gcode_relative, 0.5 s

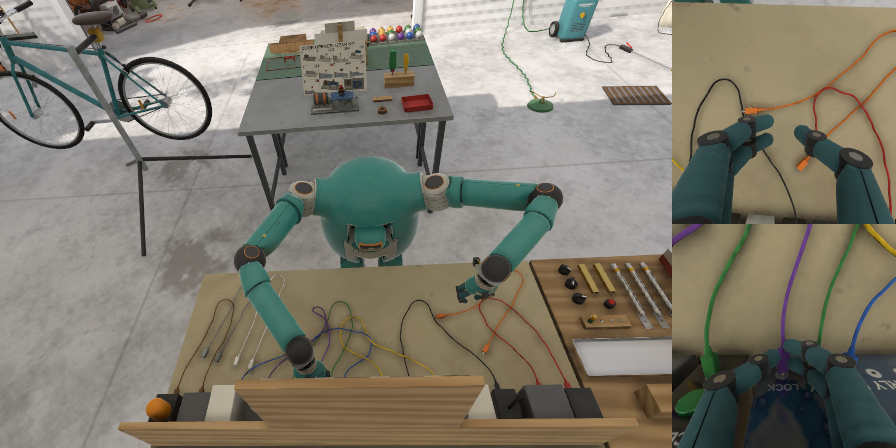R 611 -182 910, 5 7 -100, -10 99 6, 4, tips 0 -12 145, 12 8 146, -12 11 147. L 371 310 995, -22 -5 -97, -1 100 -5, 22, tips 0 20 145, 12 -19 146, -12 -19 146. Base. Camera 974 -5 2038, -67 -9 -74, -2 99 -10

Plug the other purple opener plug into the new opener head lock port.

T1 G91 G1 X5.4 Y-0.2 Z0.2 A0.0 B0.0 C0.0 S0.0
